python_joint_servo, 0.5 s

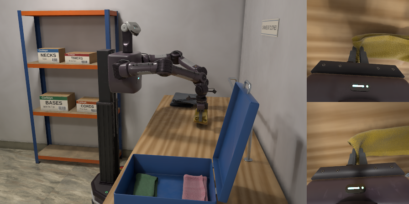R joints 99 17 -117 69 -66 19 145, 584 -102 68, 0 7 -100, 1 100 7, 8. L joints 98 18 -116 70 -67 17 143, 585 107 69, 1 -8 -100, -1 -100 8, 10. Torso joints 684. Base. Camera 630 -1928 674, -19 95 -26, 98 20 0
right.servo_j([1.726, 0.293, -2.045, 1.208, -1.151, 0.324, 2.530])
right.gripper.move(0.008)
left.servo_j([1.715, 0.316, -2.019, 1.215, -1.164, 0.298, 2.498])
left.gripper.move(0.010)
torso.move(0.684)
base.move(0.000, 0.000, 0.000)

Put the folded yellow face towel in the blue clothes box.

right.servo_j([1.838, 0.390, -2.004, 1.399, -1.196, 0.320, 2.605])
right.gripper.move(0.005)
left.servo_j([1.824, 0.398, -1.974, 1.400, -1.217, 0.293, 2.583])
left.gripper.move(0.006)
